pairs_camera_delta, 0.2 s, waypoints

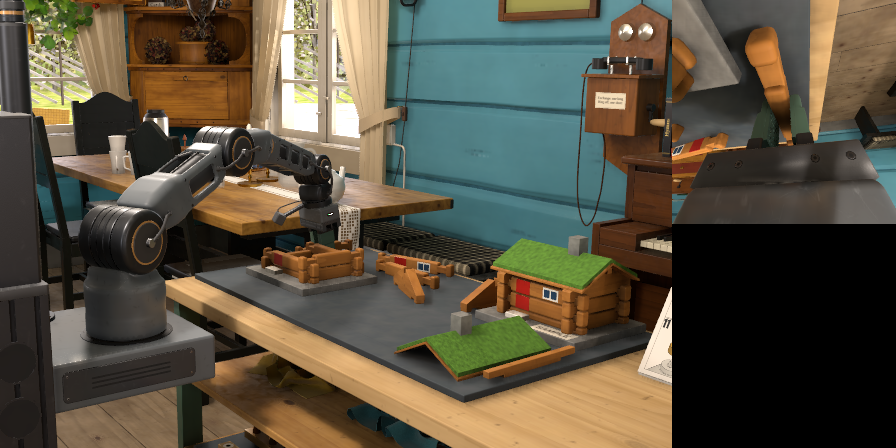R -29 52 2094, 14 95 29, -58 -16 80, 17. Base. Camera 487, 0 -98 -19

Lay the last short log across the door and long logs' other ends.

position x=-9 y=-37 z=-26 rotation rx=+0.1 ry=+0.0 rz=+0.0 grip=-17 | base forward=+0 left=+0 turn_left=+0.0
